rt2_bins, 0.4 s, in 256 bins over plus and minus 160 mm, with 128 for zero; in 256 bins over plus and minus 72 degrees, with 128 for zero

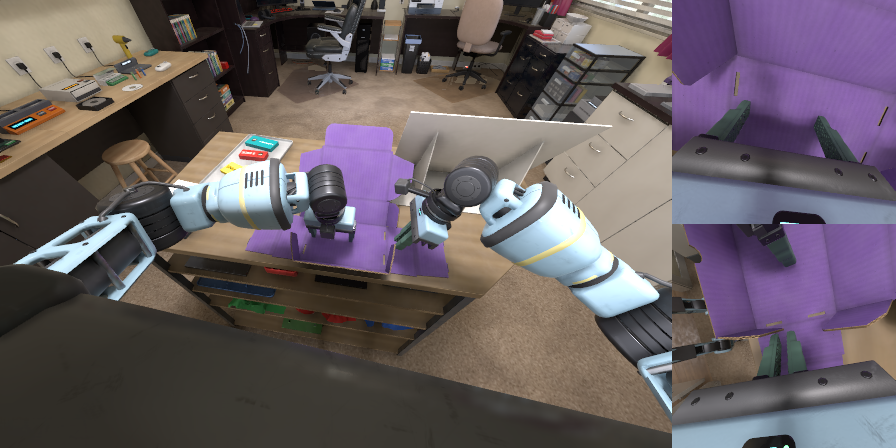R 487 -71 63, -2 36 -93, 100 5 0, 10. L 507 99 17, 22 1 -98, 5 -100 0, 90. Base. Head 12 51. Camera 158 15 503, 62 13 -78, 21 -98 0

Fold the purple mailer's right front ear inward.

0 150 127 163 117 130 128 89 128 128 128 128 128 128 47 128 128 128 128 128
